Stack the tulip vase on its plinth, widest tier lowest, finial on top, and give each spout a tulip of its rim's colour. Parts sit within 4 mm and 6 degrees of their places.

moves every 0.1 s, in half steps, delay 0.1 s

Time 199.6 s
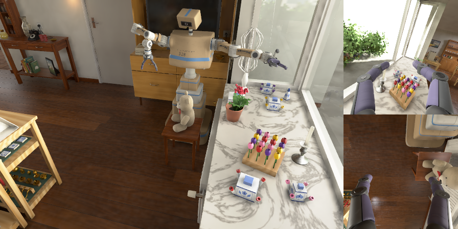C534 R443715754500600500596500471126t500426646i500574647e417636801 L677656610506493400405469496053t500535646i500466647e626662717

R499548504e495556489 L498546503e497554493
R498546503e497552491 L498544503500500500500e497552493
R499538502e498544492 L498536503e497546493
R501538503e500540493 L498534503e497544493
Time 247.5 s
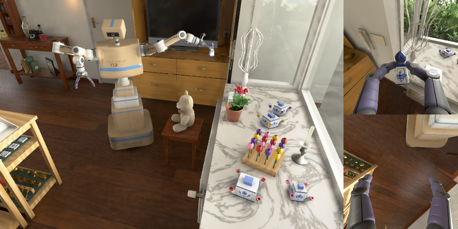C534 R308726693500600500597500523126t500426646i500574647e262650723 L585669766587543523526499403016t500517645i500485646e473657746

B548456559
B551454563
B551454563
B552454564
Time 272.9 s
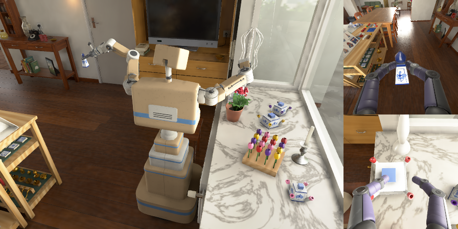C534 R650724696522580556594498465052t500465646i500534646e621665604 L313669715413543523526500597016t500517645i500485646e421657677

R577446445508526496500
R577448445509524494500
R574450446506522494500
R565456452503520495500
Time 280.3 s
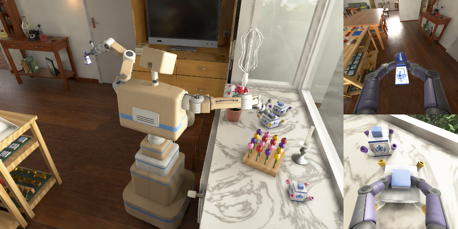C534 R685755615571564529538500408033t500475646i500525646e606685552 L314669730418543537540500592016t500517645i500485646e414657676

hold
Rt500524491
hold
R498492499
R498474499
R498450499501498498500
R498430499501492498500
R497418498500488500500
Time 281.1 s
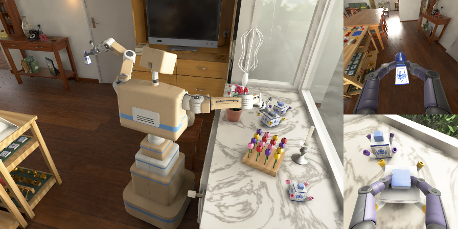C534 R685749615571564530539500408033t500475646i500525646e606683550 L314669730418543537540500592016t500517645i500485646e414657676

R497406501500484500500
R498396506500480500500
R499392509500480500500
R498390513500478500500
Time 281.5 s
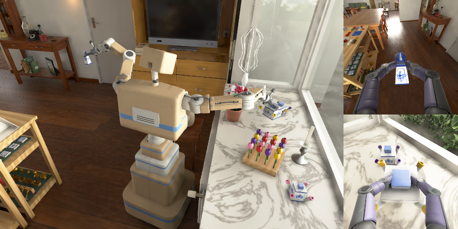C534 R685730616566564539551500414033t500475646i500525646e606678544 L314669730417543537540500592016t500517645i500485646e414657676

R498392521500480500500
R500400526501484498500
R500410533501488498500
R500424536500492500500
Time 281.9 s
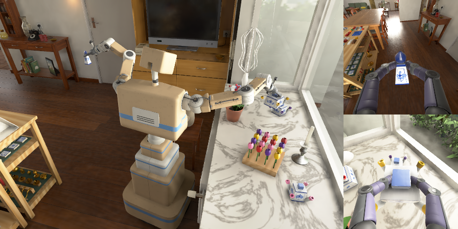C534 R686709621560564548562500421033t500475646i500526646e605670547 L314669730417543537540500592016t500517645i500485646e414657676

R500444533500494500500
R498460525
R497478512
hold
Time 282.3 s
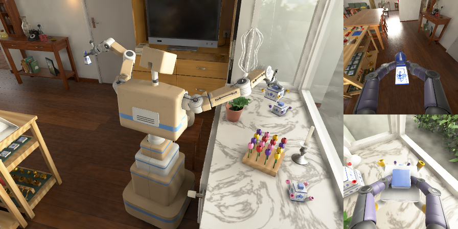C534 R686700627558565550565501424033t500475646i500525646e602664559 L314669730418543537540500592016t500517645i500485646e414657676

R497494498
hold
B501499501
B506495507
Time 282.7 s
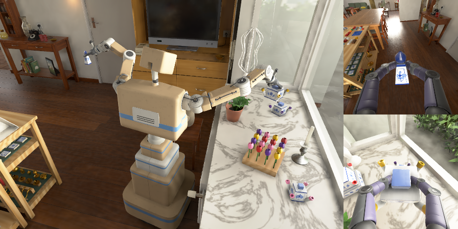C534 R686699628558564550565500424033t500475646i500525646e602663560 L314669730418543537540500592016t500517645i500485646e414657676

B516486519
B526478531
B532473538
B534471541
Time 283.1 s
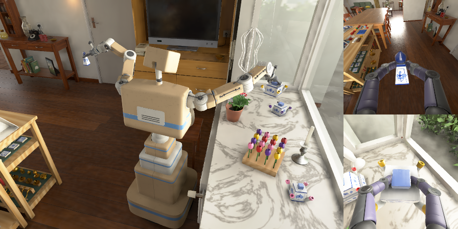C534 R691699646555564553570500428033t500475646i500526646e609663571 L313669724415543531534500594016t500517645i500485646e416657676

B531474536
R493488493501500498500 B523480527
B511490513
hold
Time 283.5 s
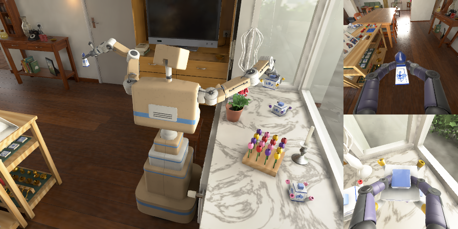C534 R698700674550564558576500435033t500475646i500525647e624663592 L314669716413543523525500597016t500517645i500485646e420657678

hold
hold
hold
hold
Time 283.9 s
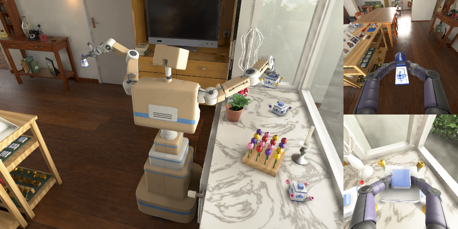C534 R697699673550564558576500435033t500475646i500525646e625663593 L313669715413543523525499597016t500517645i500485646e421657678

hold
hold
R470496509500496500500
R445498526500492500500
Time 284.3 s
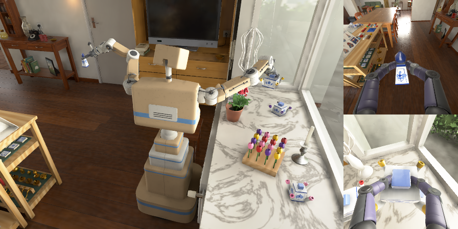C534 R697700674550564558576500435033t500476646i500526646e625663593 L313669715413543523525500597016t500517645i500485646e421657678

R423500538500488500500
R409502543500484500500
R402504548500478500500
R399506548500474500500
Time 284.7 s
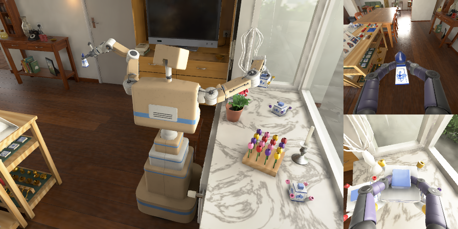C534 R680701683544564563582500443033t500476646i500526646e626664590 L313669715413543523525500597016t500517645i500485646e421657678

R402508548500474500500
R400510549502474501500
R403514549502476501500
R407518547500476500500
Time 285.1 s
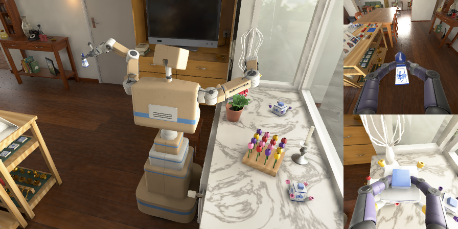C534 R659704694532564570591500459033t500476646i500526647e626665591 L313669715413543523525500597016t500517645i500485646e421657678

R419522540500480500500
R435526529499486502500
R457526517502490501500
R477524509502494501500
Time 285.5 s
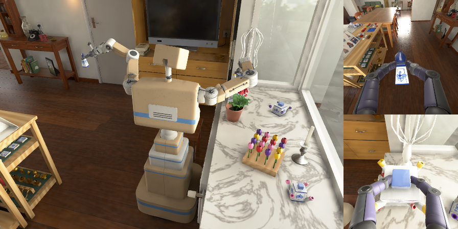C534 R643710703522565573596500471033t500476646i500525646e625667596 L313669715413543523525500597016t500517645i500485646e421657678

R492514502
R497502498
R498496496
R498496496
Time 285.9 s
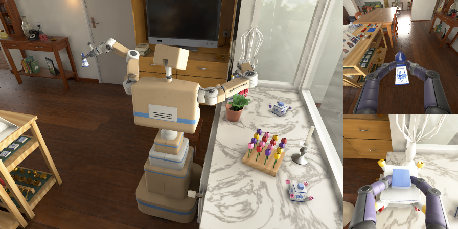C534 R641714703521564574596500473033t500476646i500526646e625669596 L313669715413543523525500597016t500517645i500485646e421657678

hold
hold
hold
R501496498
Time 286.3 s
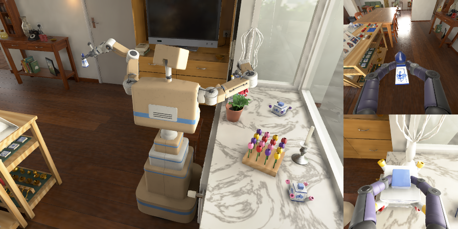C534 R641714703521564574596500473033t500476646i500526646e625669596 L313669715413543523525500597016t500517645i500485646e421657678

R500500500
R500506500
R500506500
R501506498
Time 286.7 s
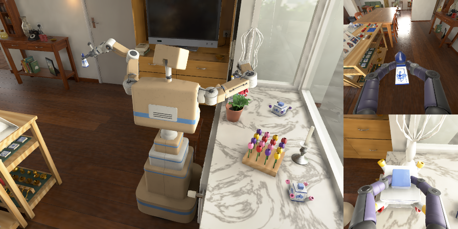C534 R641715704521564574596500473033t500476646i500526646e625669597 L313669715413543523525500597016t500517645i500485646e421657678

R499506497
R498508496
R497506498
R499506497
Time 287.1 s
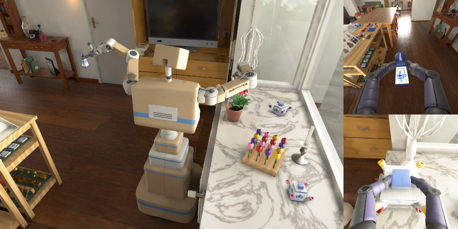C534 R641718704521564574596500473033t500476646i500526646e625670597 L313669715413543523525500597016t500517645i500485646e421657678

R499506497
R499508497
R498506496
R498506496
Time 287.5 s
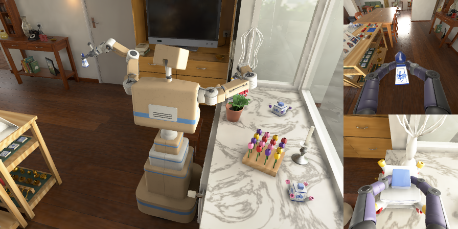C534 R641720704521564574596500473033t500476646i500526646e626672597 L313669715413543523525500597016t500517645i500485646e421657678

R498506496
R499506497
R499506497
R499494497
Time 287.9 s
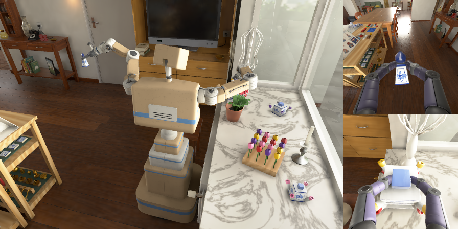C534 R641722704521564574596500473033t500476646i500526646e626673597 L313669715413543523525499597016t500517645i500485646e421657678

hold
hold
hold
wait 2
R498498499t500520493i500470488
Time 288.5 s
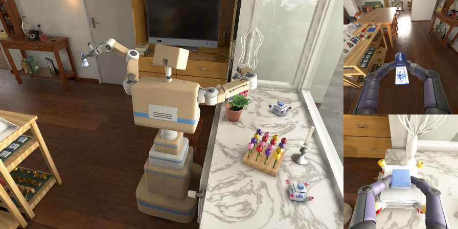C534 R641722704521564574596500473033t500476646i500526646e626673597 L313669715413543523525500597016t500517645i500485646e421657678

Rt500509498i500487497
Rt500499500i500501500
Rt500497500i500503500
Rt500495500i500504500
R499498497t500492500i500506500
Rt500494500
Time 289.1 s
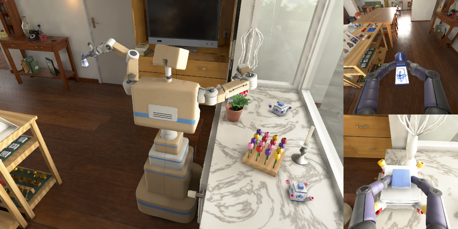C534 R641722704521564574596500473041t500471646i500529647e626673597 L313669715413543523525500597016t500517645i500485646e421657678

Ri500503500
hold
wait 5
R499476490t500502500i500497500
R498454484t500505499i500492498
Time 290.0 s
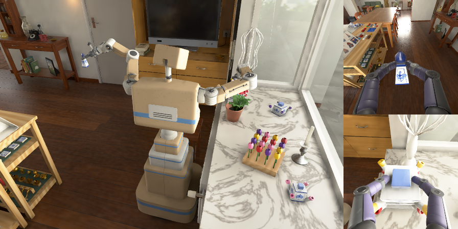C534 R641722704521564574596500473050t500466646i500533647e626673597 L313669715413543523525500597016t500517645i500485646e421657678

R500442481500498500500t500509498i500487497
R509442479501498498500t500501500i500501500
R528450475t500498501
R544462474499500497500
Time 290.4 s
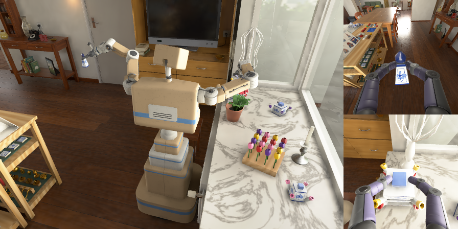C534 R642712701521564574596500473035t500473645i500524645e626669594 L313669715413543523525499597016t500517645i500485646e421657678

R567474470501500496500
R586488463503500495500t500499500i500501500
R597502458505502496500e508510477
R601516456506504494500e506502480
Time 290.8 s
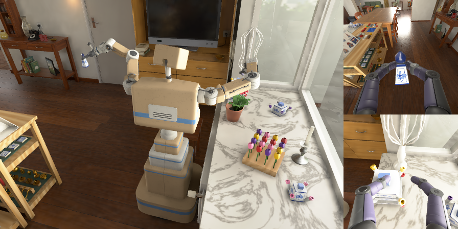C534 R656707695522563575596498474045t500469646i500531647e627669589 L313669715413543523525500597016t500517645i500485646e421657678

R599524455506508494500e504502479
R594528452507512493500e506510480
R592534448507518493500e508520481
R588540446509524494500e508526481
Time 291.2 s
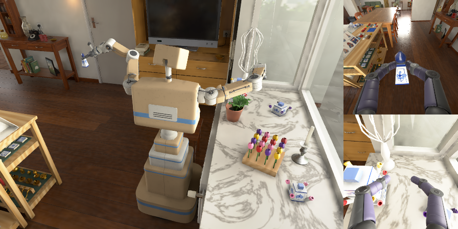C534 R677712686528559576595495469046t500469646i500531646e629670584 L313669715413543523525500597016t500517645i500485646e421657678

R582544444511528495500e509534479
R576546442511532495500
R569548438511536495500
R562550438509538497500
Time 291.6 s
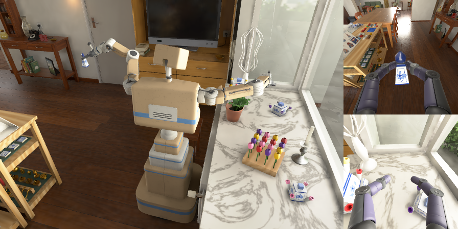C534 R696721674545553572587495451046t500469646i500531646e631676578 L313669715413543523525500597016t500517645i500485646e421657678

R556550436509540497500
R551550438509538497500
R541548441508534498500
R535548444507530497500
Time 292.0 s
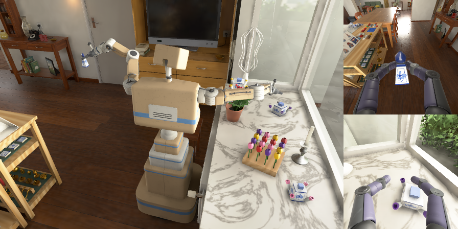C534 R709732661564547561570497429046t500469646i500531646e631682575 L313669715413543523525500597016t500517645i500485646e421657678

R522538459504522498500
R511530472503516499500
R504516486
R502504494
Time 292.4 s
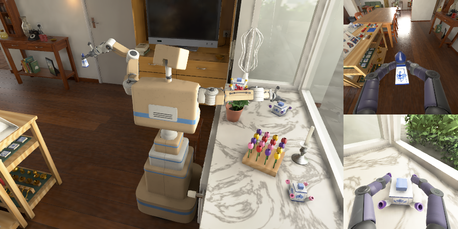C534 R715742652574544550556500417046t500469646i500531646e631686575 L313669715413543523525500597016t500517645i500485646e421657678

R499498497
hold
hold
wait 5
R496494499
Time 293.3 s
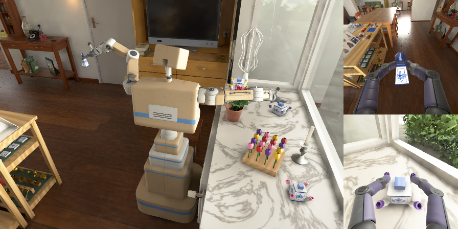C534 R715743651574544550556500417046t500469646i500531646e631686576 L313669715413543523525500597016t500517645i500485646e421657678

hold
hold
R499496497
R499500497501502498500
R503516502
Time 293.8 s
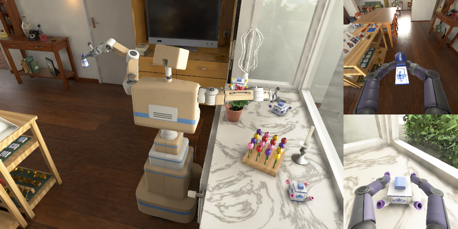C534 R715742651575544550556500417046t500469646i500531646e631686575 L313669715413543523525500597016t500517645i500485646e421657678

R507534507
R509540508
R508536505
R509532504
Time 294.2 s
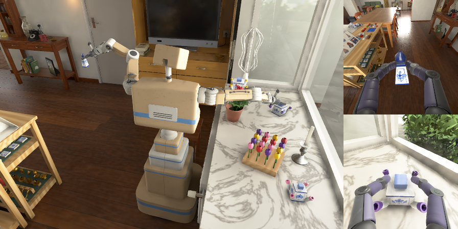C534 R717750653575544549555499417046t500469646i500531646e631690581 L313669715413543523525500597016t500517645i500485646e421657678

R508526503
R502514501
hold
hold
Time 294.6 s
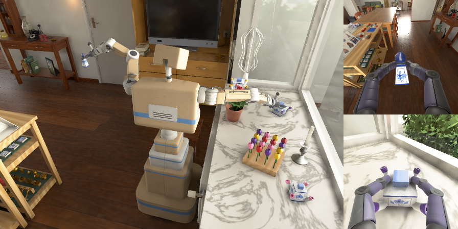C534 R719755654575544549555500417046t500469646i500531646e629695587 L313669715413543523525500597016t500517645i500485646e421657678

R498494499
hold
Rt500505500i500495500
hold
Rt500505500
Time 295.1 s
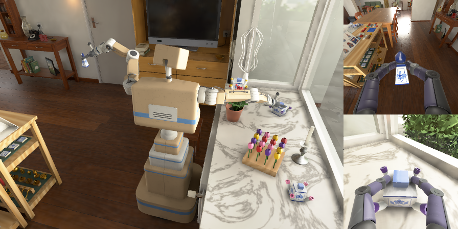C534 R719755654575544549555500417044t500469646i500530646e629695587 L313669715413543523525500597016t500517645i500485646e421657678

Rt500505500i500495500
Rt500505500i500495500
Rt500505500i500495500 Lt500478490i500530484
Rt500501500i500499500
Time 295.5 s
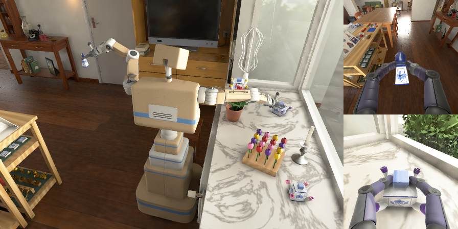C534 R719755654575544549555500417032t500476646i500524647e629695587 L313669715413543523525500597016t500517645i500485646e421657678

Rt500509497i500488496
Rt500517493i500475490
Rt500523490i500467485
hold
Rt500522491
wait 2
R497478498
R497460501
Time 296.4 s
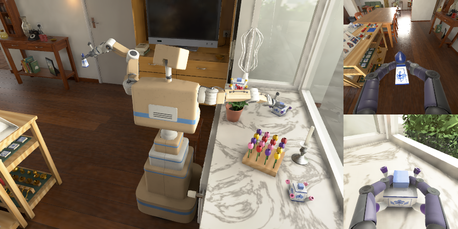C534 R719755654575544549555499417027t500478645i500522646e629695587 L313669715413543523525500597016t500517645i500485646e421657678

R495444511503498499500
R490432522503494499500
R482420534500490500500
R476408544500488500500
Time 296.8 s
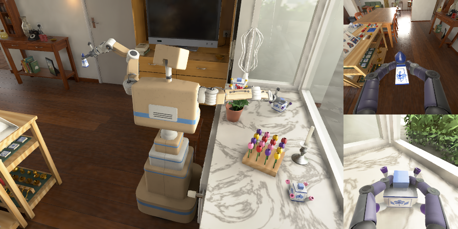C534 R718744657574543552557500418027t500478645i500522646e630689584 L313669715413543523525500597016t500517645i500485646e421657678

R470404550500484500500
R466404552500480500500
R460406553500478500500
R452408555500476500500
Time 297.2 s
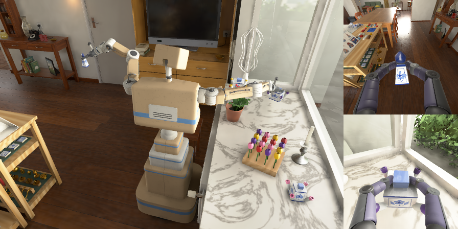C534 R712725668567544560567500426027t500478645i500522646e631681582 L313669715413543523525500597016t500517645i500485646e421657678

R449412552501476498500
R444416552503476499500
R437418552502474501500
R431424550500474500500
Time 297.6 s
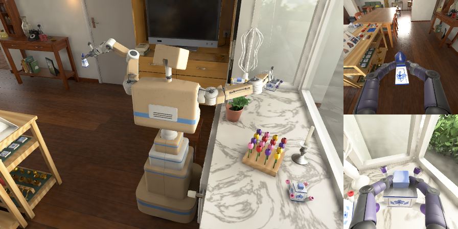C534 R701708680555543571579500439027t500478645i500522646e630675583 L313669715413543523525500597016t500517645i500485646e421657678

R424430550500476500500
R418438549500476500500
R414446544500478500500
R409456541500480500500
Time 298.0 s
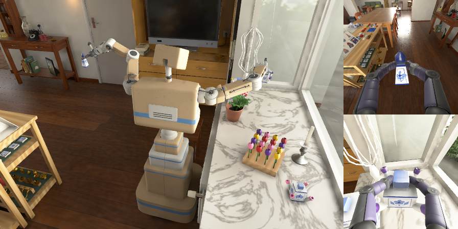C534 R684695691542544580589500454027t500478645i500522646e628668586 L313669715413543523525500597016t500517645i500485646e421657678

R401466538500482500500
R396474535500482500500
R395488529500486500500
R396500523502488501500e496490507
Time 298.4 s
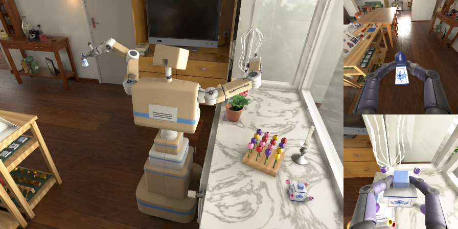C534 R664689700531544584594500465027t500478645i500522646e627665586 L313669715413543523525500597016t500517645i500485646e421657678

R405510517502490501500
R419516511500492500500
R442520505500494500500
R466520501
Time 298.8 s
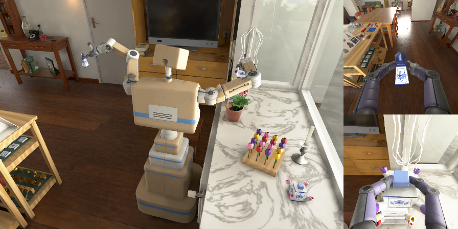C534 R645692703526543586596500471027t500478645i500522646e627664587 L313669715413543523525500597016t500517645i500485646e421657678

R485512497500498500500
R492502497500498500500
hold
hold
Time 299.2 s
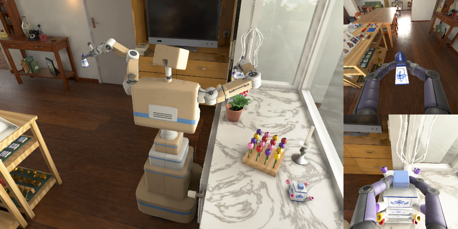C534 R641695704525543587596500472027t500478645i500522646e627665587 L313669715413543523525500597016t500517645i500485646e421657678

R499496497
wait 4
R499496497
hold
R501496496
hold
hold
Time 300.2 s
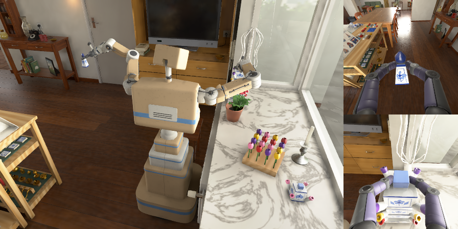C534 R642695704525543587596500472027t500478645i500522646e627665587 L313669715413543523525500597016t500517645i500485646e421657678

hold
R498498499
R498502499
R498506499
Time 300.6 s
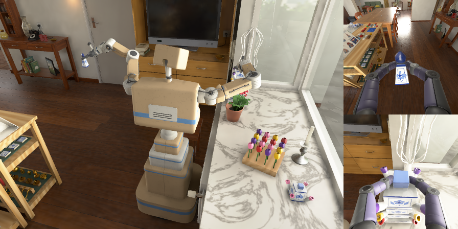C534 R642696704525543587596500473027t500478645i500522646e627665587 L313669715413543523525500597016t500517645i500485646e421657678

R498508499
R498508499
R498508496
R498508496
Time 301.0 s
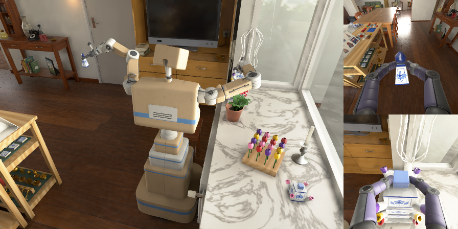C534 R642698704525544587596500472027t500478645i500522646e627666587 L313669715413543523525500597016t500517645i500485646e421657678

R499508497
R498506499
R499506497
R498506496
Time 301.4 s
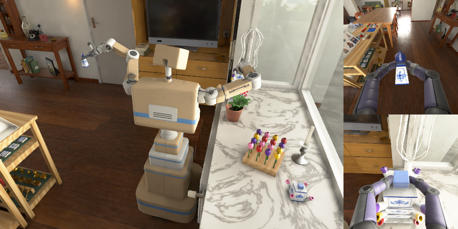C534 R642701704525544587596500472027t500478645i500522646e628668587 L313669715413543523525500597016t500517645i500485646e421657678

R498508496
R499508497
R499508497
R499506497
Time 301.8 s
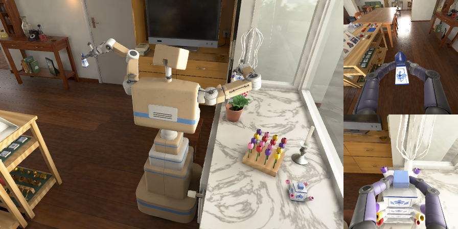C534 R641703704525543587596500473027t500478645i500522646e628669587 L313669715413543523525500597016t500517645i500485646e421657678

R498506496
R499494497
hold
hold
